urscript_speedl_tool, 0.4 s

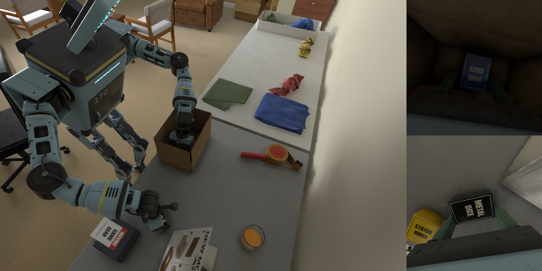R -167 888 247, 1 100 0, 41 -1 -91, 79. L -98 877 575, -14 93 -35, -93 0 36, 66. Base. Camera 905, 2 78 63, 100 -3 0

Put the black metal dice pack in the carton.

speedl(in_tool([0.001, -0.001, -0.063, 0.00, 0.00, 0.00]), a=5) # right
rq_move(95) # right
speedl(in_tool([0.088, 0.000, -0.217, 0.00, 0.00, 0.00]), a=5) # left
rq_move(101) # left
set_base([0.000, 0.000, 0.000])
